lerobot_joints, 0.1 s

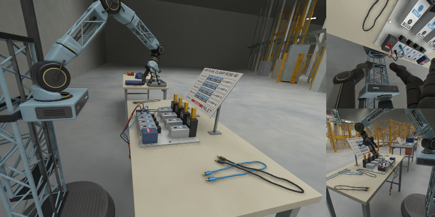R joints -34 35 -3 88 -1 84 99, 580 315 1115, -37 -27 -89, 41 -91 11, 45, tips 0 -35 179, 30 124 157, 0 34 182, -30 124 157. Torso joints 553. Base. Camera 377 -852 1309, 27 91 -32, 96 -27 5
{"j1.pos": -34.1, "j2.pos": 35.4, "j3.pos": -2.8, "j4.pos": 87.6, "j5.pos": -0.8, "j6.pos": 84.3, "j7.pos": 98.7, "grip.pos": 30, "thumb_x.pos": 0.0, "thumb_y.pos": -34.5, "thumb_z.pos": 179.2, "index_x.pos": 30.3, "index_y.pos": 124.3, "index_z.pos": 157.3, "middle_x.pos": 0.0, "middle_y.pos": 34.2, "middle_z.pos": 181.7, "ring_x.pos": -30.3, "ring_y.pos": 124.4, "ring_z.pos": 156.9, "t1.pos": 552.9, "forward.pos": 0.0, "left.pos": 0.0, "turn_left.pos": 0.0}

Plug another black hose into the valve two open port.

{"j1.pos": -34.1, "j2.pos": 35.4, "j3.pos": -2.8, "j4.pos": 87.6, "j5.pos": -0.8, "j6.pos": 84.3, "j7.pos": 98.7, "grip.pos": 96, "thumb_x.pos": 0.0, "thumb_y.pos": -88.5, "thumb_z.pos": 177.2, "index_x.pos": 30.3, "index_y.pos": 124.9, "index_z.pos": 157.3, "middle_x.pos": 0.0, "middle_y.pos": 89.2, "middle_z.pos": 178.7, "ring_x.pos": -30.3, "ring_y.pos": 124.5, "ring_z.pos": 156.8, "t1.pos": 552.9, "forward.pos": 0.1, "left.pos": 0.0, "turn_left.pos": 0.0}
